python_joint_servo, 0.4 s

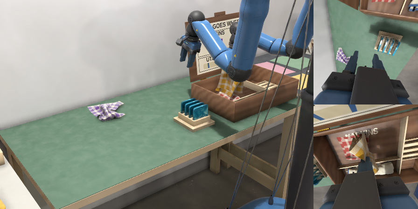R joints -12 7 97 0 -103 12, 477 -131 971, 3 0 -100, 0 -100 0, 2. L joints -1 2 124 0 -110 -89, 468 207 1089, 28 0 -96, -96 1 -28, 45. Torso joints 844. Base. Camera -860 1344 1678, 73 -53 -42, -59 -81 -1
right.servo_j([-0.214, 0.128, 1.690, -0.006, -1.792, 0.215])
right.gripper.move(0.002)
left.servo_j([-0.026, 0.031, 2.171, -0.005, -1.920, -1.560])
left.gripper.move(0.045)
torso.move(0.844)
base.move(0.000, 0.000, 0.000)

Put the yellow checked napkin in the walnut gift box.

right.servo_j([-0.147, 0.123, 1.577, 0.053, -1.693, 0.156])
right.gripper.move(0.003)
left.servo_j([-0.027, 0.030, 2.172, -0.005, -1.920, -1.559])
